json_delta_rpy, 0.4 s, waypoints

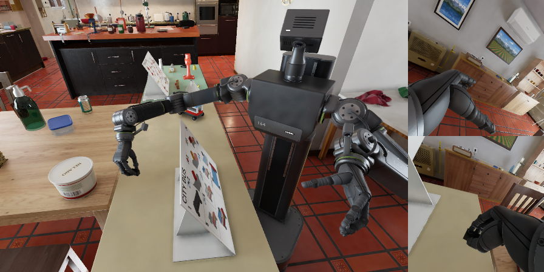R 577 -348 893, -11 32 -94, 95 33 0, 11, tips 13 25 104, 21 48 105, 5 49 105, -8 35 47, -18 35 43. L 515 232 1096, 81 -55 -23, -56 -83 1, 81, tips 13 10 103, 18 -89 104, 3 -89 105, -11 -90 102, -24 -88 86. Base. Camera 865 213 1425, -65 -52 -55, -62 79 -1

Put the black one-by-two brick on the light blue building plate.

{"right": {"position": {"x": -38.2, "y": -74.1, "z": 40.1}, "rotation": {"roll": 0.0, "pitch": 0.0, "yaw": -17.0}, "grip": 0.00, "thumb": {"thumb_x": 1.9, "thumb_y": 17.1, "thumb_z": -6.1}, "index": {"index_x": -2.2, "index_y": -9.5, "index_z": -4.1}, "middle": {"middle_x": -0.6, "middle_y": -8.2, "middle_z": -3.6}, "ring": {"ring_x": -0.1, "ring_y": 0.1, "ring_z": -0.2}, "little": {"little_x": 0.2, "little_y": 0.5, "little_z": -0.5}}, "left": {"position": {"x": -0.1, "y": -0.1, "z": 0.0}}, "base": {"forward": -0.1, "left": 0.1, "turn_left": 0.0}}
